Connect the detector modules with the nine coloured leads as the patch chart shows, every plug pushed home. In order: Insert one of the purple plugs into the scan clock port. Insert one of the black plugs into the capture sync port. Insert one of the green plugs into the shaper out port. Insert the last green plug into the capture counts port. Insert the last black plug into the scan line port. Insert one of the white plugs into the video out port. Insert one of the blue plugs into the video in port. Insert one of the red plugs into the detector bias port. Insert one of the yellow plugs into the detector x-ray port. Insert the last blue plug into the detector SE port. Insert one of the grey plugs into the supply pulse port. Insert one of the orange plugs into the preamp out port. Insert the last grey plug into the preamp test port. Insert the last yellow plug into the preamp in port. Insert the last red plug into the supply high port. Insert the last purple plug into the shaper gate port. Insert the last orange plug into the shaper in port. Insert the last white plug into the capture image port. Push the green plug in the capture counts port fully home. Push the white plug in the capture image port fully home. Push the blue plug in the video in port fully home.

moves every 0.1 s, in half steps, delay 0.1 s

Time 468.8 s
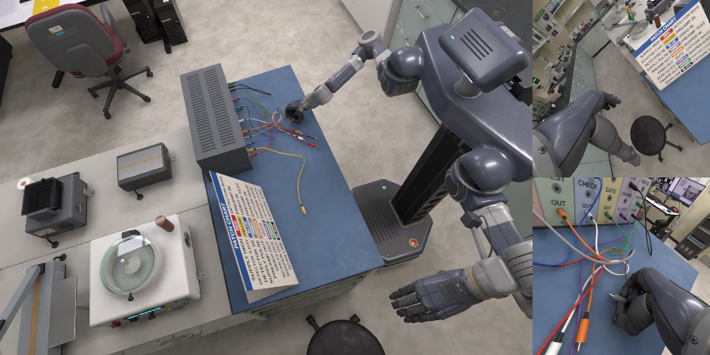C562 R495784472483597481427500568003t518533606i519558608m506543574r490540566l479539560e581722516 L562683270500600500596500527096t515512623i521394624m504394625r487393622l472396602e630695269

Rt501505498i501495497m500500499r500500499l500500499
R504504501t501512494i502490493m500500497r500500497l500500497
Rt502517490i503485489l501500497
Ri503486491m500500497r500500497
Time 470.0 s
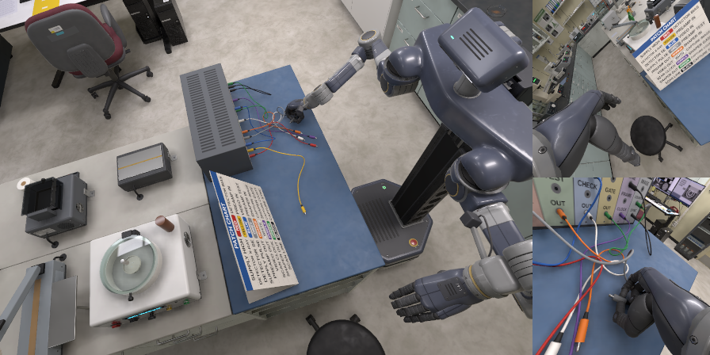C562 R495783472483597481427500568000t518535606i519555607m506544565r490541558l479540553e582722516 L562683270500600500596500527096t515512623i521394624m504394625r487393622l472396602e630695269

R493434496498506499500t501508496i501492496m500501498r500501498l500501498e476464504
R488428492495518496500t501507497i501493497e457468498
R483432487490532491500i501493496m500501499r499501499l500501499e440478493
R484448483486544490500t501509495i501491494r499502500e428490484
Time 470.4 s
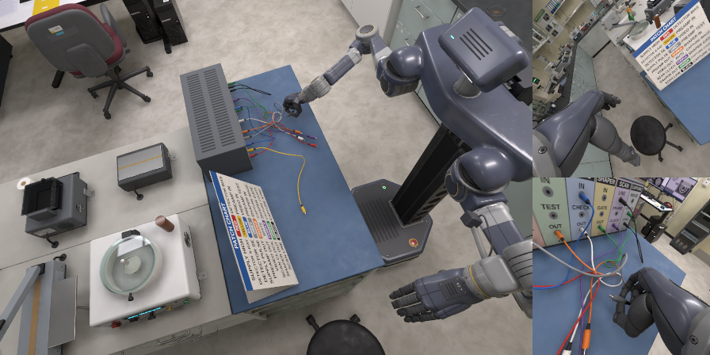C562 R493769471483596480434504575001t517535606i519556608m506545563r490542556l478541551e577715517 L562683270500600500596500527096t515512623i521394624m504394625r487393622l472396602e630695269

R485468481484550489500t502511494i502489493e425500477
R466484480484546491500t502513493i503487492e421504469
R443490475487536494500t502515492i503486491
R421494471493522496500t502516491i503485490
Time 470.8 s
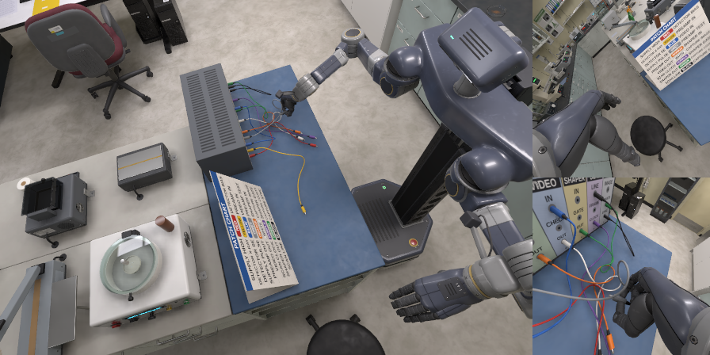C562 R486763466482595475464517592000t518535606i519555607m506545562r490543556l478542550e561715512 L562683270500600500596500527096t515512623i521394624m504394625r487393622l472396602e630695269

R409498468496512499500t502517490i503484489e415496447
R413498471498506499500t502518490i503483489e429490451
R425496477i503483489e442490455
R448496485e460492466
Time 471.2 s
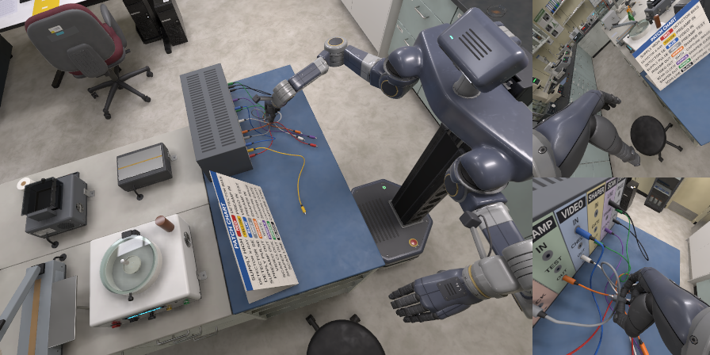C562 R467762460482595474473521594000t517535606i519555608m506545562r490543556l478542550e543714502 L562683270500600500596500527096t515512623i521394624m504394625r487393622l472396602e630695269

R469498491
R487500496t502517491i503484490
R496498501499500502500t502512494i502488493r500500499
Rt502509496i502491495
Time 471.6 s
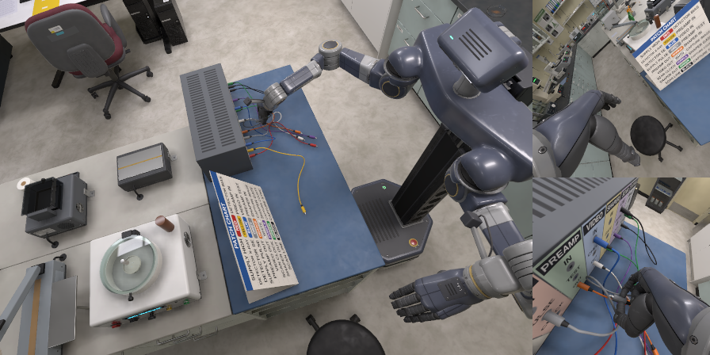C562 R460762458481595474473521594000t517535606i519555608m506545562r490543556l478542550e537713496 L562683270500600500596500527096t515512623i521394624m504394625r487393622l472396602e630695269

hold
hold
hold
R504500501
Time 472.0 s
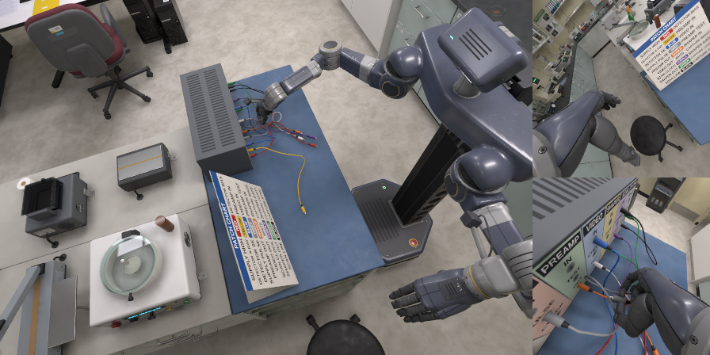C562 R460762458481595474472521594000t517535606i521555608m506545562r490543555l478542550e537713497 L562683270500600500596500527096t515512623i521394624m504394625r487393622l472396602e630695269

R504500499
hold
hold
hold
R488500499501506498500
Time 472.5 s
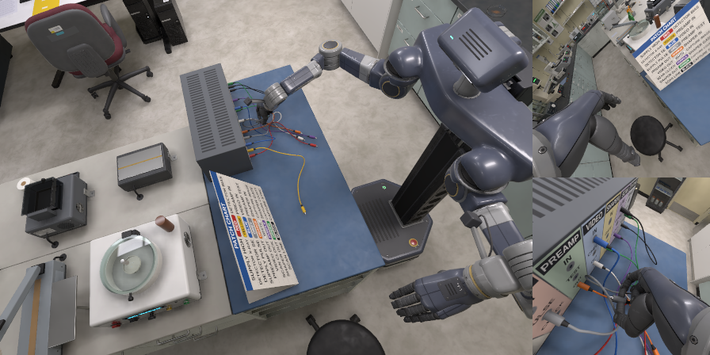C562 R461762458481595474472521594000t517535606i521555608m506545562r490543555l478542550e537713497 L562683270500600500596500527096t515512623i521394624m504394625r487393622l472396602e630695269

R473500494502512494500
R460500489502514492500
R456500487503516490500
R463498492504516493500
